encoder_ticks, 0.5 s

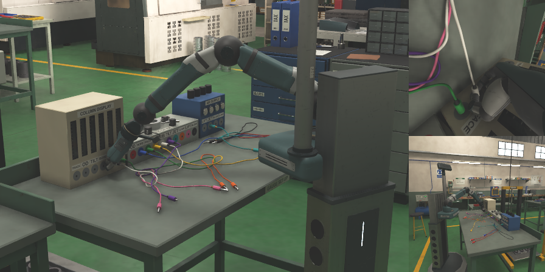R joints -50 55 78 9 -83, 537 527 36, 73 -5 -68, -33 85 -42, 3, tips 17 34 106, 19 57 108, 7 45 62. Torso joints 665. Base. Camera -1448 1368 767, 82 -50 -28, -52 -85 0
1475,2678,2938,2149,1103,3,17,34,106,19,57,108,7,45,62,665,0,0,2048

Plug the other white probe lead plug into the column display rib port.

1471,2675,2941,2149,1105,14,17,27,106,18,68,107,7,43,69,665,0,0,2047
